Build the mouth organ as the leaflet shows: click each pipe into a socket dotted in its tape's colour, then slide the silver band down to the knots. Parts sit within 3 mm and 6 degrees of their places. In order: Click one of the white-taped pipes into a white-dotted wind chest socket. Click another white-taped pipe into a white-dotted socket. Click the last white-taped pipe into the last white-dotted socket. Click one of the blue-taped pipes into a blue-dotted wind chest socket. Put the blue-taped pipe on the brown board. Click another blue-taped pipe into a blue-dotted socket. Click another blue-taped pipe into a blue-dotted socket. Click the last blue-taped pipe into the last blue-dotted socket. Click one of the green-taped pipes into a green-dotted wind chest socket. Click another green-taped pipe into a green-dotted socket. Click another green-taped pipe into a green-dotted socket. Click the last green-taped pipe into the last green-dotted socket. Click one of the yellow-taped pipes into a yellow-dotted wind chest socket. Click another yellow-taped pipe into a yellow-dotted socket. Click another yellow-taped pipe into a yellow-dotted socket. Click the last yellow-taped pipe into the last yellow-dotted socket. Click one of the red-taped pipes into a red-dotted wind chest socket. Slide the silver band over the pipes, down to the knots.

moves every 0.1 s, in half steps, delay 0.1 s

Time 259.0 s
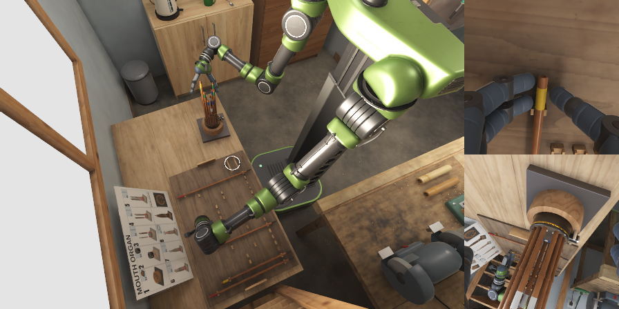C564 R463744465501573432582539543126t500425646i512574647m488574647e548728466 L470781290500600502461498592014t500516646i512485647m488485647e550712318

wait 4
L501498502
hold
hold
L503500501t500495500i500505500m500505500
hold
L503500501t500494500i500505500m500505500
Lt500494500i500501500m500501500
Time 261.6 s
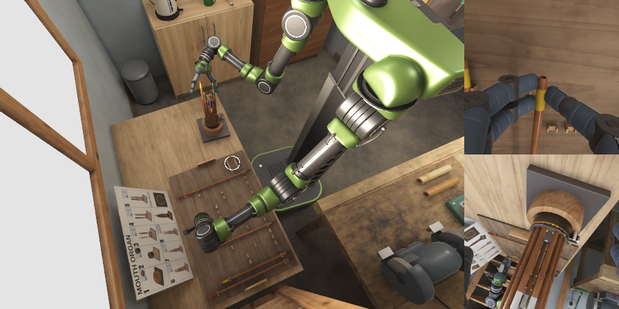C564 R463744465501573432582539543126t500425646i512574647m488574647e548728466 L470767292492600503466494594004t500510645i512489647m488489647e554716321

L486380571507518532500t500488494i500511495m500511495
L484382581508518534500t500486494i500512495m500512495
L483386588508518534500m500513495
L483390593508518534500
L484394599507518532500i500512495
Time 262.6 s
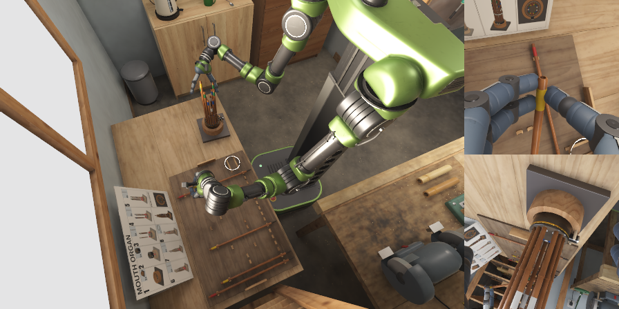C564 R463744465501573432582539543126t500425646i512574647m488574647e548728466 L462723328450585518497478597004t500510645i512490647m488490647e559721332

L490412612508520534500
L492414613508520534500
L494416616508520534500t500487495i500511496m500511495
L495420618507520537500t500486494i500512495m500513494
L496424620507520537500
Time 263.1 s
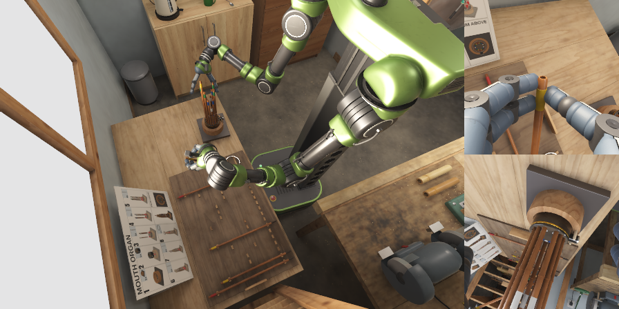C564 R463745466501573432582539543126t500425646i512574647m488574647e548728466 L459705351435570529515475596004t500510645i512490647m488490647e559722338

L499428621507520537500
L500432620508520539500t500488495i500511496m500511495
L501436622508520539500t500490496i500509496m500510496
L501440622508520540500t500488495i500511496m500511495
L504446623508522540500t500486494i500512495m500512495
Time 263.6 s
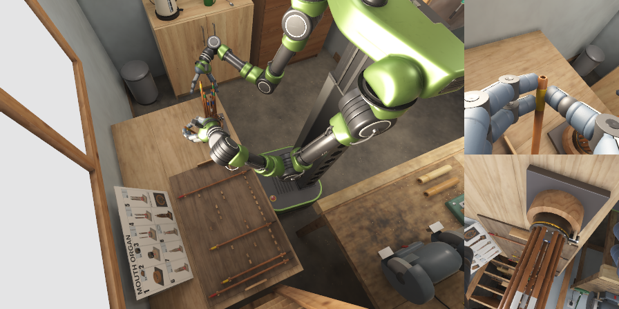C564 R463745466501573432582539543126t500425646i512574647m488574647e548728466 L458692374425552540533477592004t500510645i512490647m488490647e560723344

L506454622507522541500t500486493m500512494
L508462621508524543500
L508470621508524543500
L508478616508524545500
L509486611508524543500
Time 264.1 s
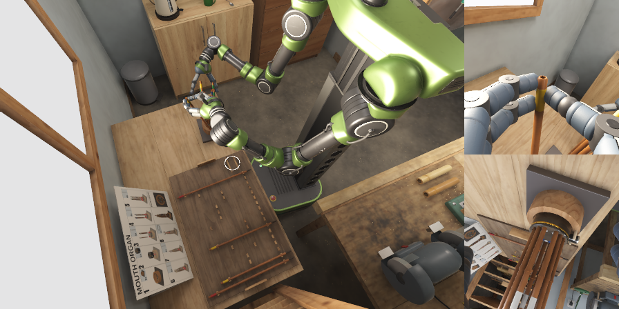C564 R463745466501573432582539543126t500425646i512574647m488574647e548728466 L459682402421525556554486583004t500510645i512490647m488490646e562724352

L510496598508522540500
L511504586508518534500
L510510575506514526500t500488495m500512495
L509512569t500491496i500509496m500509496
L509512560
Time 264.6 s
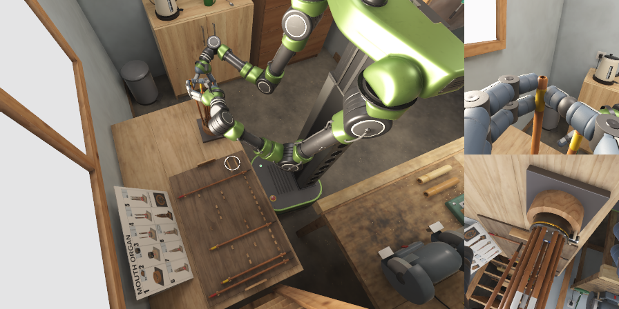C564 R463745466501573432582539543126t500425646i512574647m488574647e548728466 L460681421425503567566497575004t500510645i512490647m488490646e563724356

L508510547
L505504529
hold
hold
hold
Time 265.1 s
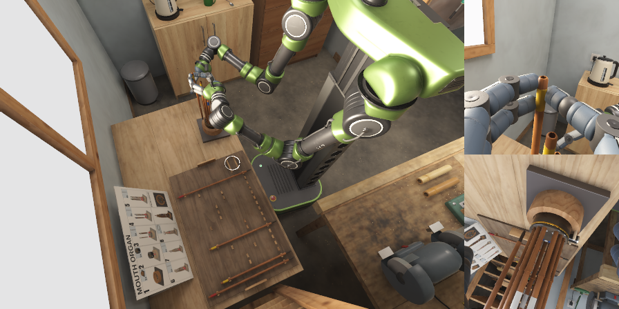C564 R463745466501573432582539543126t500425646i512574647m488574647e548728466 L461683429426501567567497574004t500511645i512490647m488490646e564724358

L504500498
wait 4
L503498496
hold
hold
L513498498
L521500501
L525502501
L523502502
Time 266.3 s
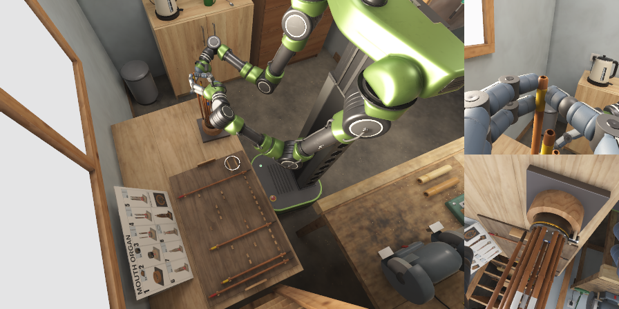C564 R463745466501573432582539543126t500425646i512574647m488574647e548728466 L462683429426501567567497574004t500511645i512490647m488490646e565725358

L516504501
L509504500
hold
hold
L504500498
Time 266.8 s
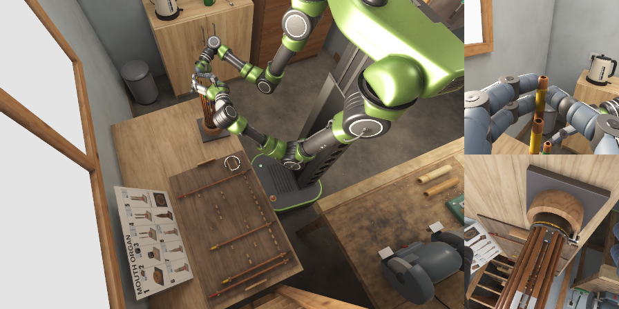C564 R463745466501573432582539543126t500425646i512574647m488574647e548728466 L465684429426501567567497574004t500511645i512490647m488490646e567725357

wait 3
L502500499
L503502501
L503506501
L503508501
hold
